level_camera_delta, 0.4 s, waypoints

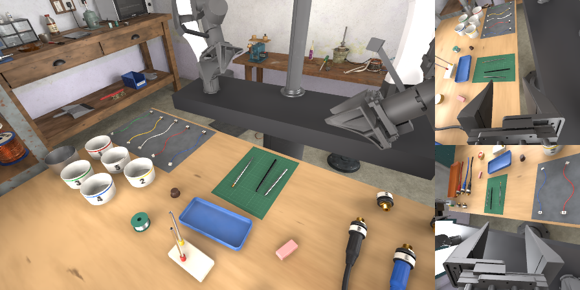R -39 275 688, 17 75 -64, -68 56 48, 75. L 235 298 453, -69 65 32, 52 15 84, 61. Camera 474, -6 62 78, 100 10 0

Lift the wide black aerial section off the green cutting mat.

R490506483506508492500 L484518505483521488496
